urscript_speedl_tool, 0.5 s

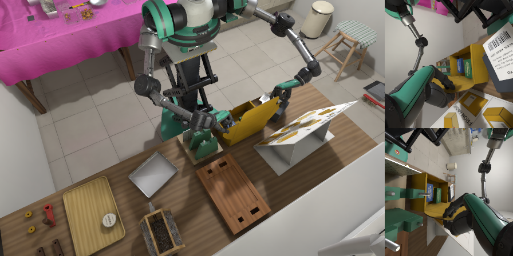R 185 894 568, 63 75 -20, 31 0 95, 5, tips 15 35 123, 23 49 124, 6 61 124, -9 40 58, -21 40 53. L 443 895 715, -17 74 -65, 97 1 -25, 7, tips 15 -33 123, 24 -50 125, 6 -61 124, -9 -40 59, -21 -40 53. Base. Camera 1883, 2 84 54, 100 -3 0

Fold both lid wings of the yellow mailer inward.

speedl(in_tool([0.005, 0.009, -0.006, 0.07, 0.00, 0.07]), a=5) # right
rq_move(255) # right
set_thumb([0.000, 0.000, 0.000]) # right
set_index([-0.001, -0.003, 0.000]) # right
set_middle([0.000, 0.000, 0.000]) # right
set_ring([-0.001, 0.002, -0.002]) # right
set_little([-0.001, 0.002, -0.002]) # right
speedl(in_tool([0.005, -0.008, -0.005, -0.06, 0.00, -0.07]), a=5) # left
rq_move(255) # left
set_thumb([0.000, -0.006, -0.001]) # left
set_index([-0.001, 0.002, 0.000]) # left
set_middle([0.001, 0.003, 0.000]) # left
set_ring([-0.001, -0.002, -0.002]) # left
set_little([-0.001, -0.002, -0.002]) # left
set_base([0.000, 0.000, 0.000])
